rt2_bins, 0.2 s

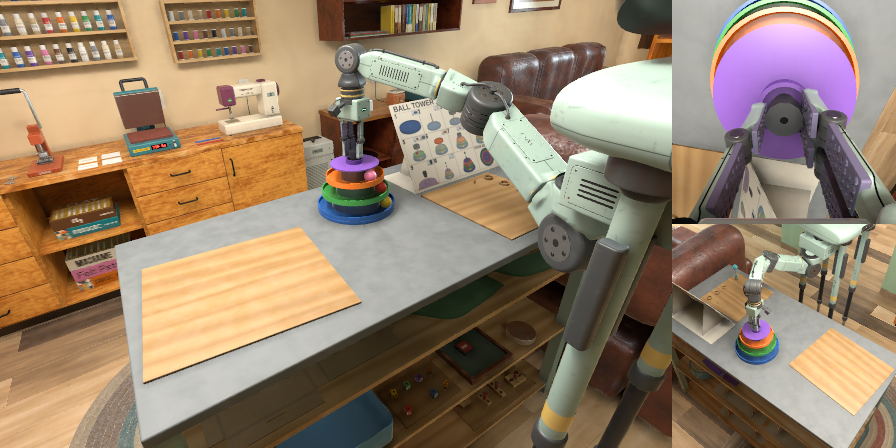R 819 162 185, 0 0 -100, 95 32 0, 30. Base. Camera -119 620 521, 81 -33 -48, -41 -91 -6

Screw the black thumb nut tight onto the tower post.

0 128 127 128 128 129 45 253 128 128 128
